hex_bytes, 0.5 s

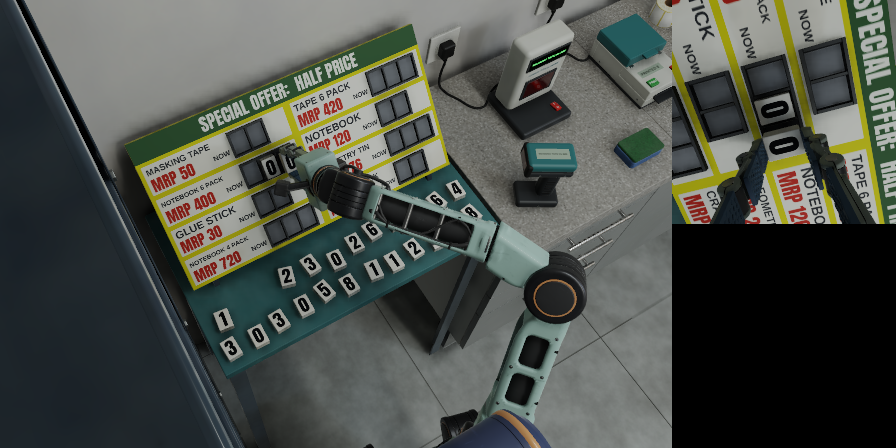R -67 1135 768, -38 64 66, -32 -77 56, 41. Base. Camera 1334, 1 87 48, 100 -2 0

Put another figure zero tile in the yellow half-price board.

7F57F78D97FC827800C4E800800800
